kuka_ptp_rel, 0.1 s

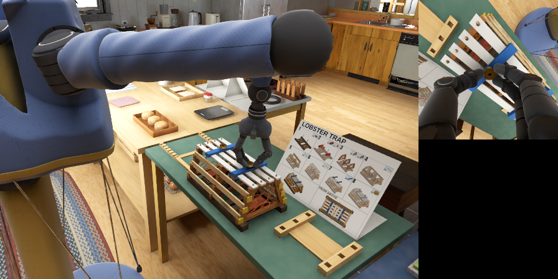R joints 107 48 -117 122 -72 3 21, 632 -266 981, -2 2 -100, -78 63 3, 18, tips 0 -20 176, 15 20 177, -15 20 178. Torso joints 774. Camera 96 -1127 1575, 35 82 -45, 92 -39 1

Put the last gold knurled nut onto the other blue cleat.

PTP_REL {A1 -0.37, A2 0.30, A3 0.56, A4 0.14, A5 -0.24, A6 -0.30, A7 10.30}
GRIP(2.8)
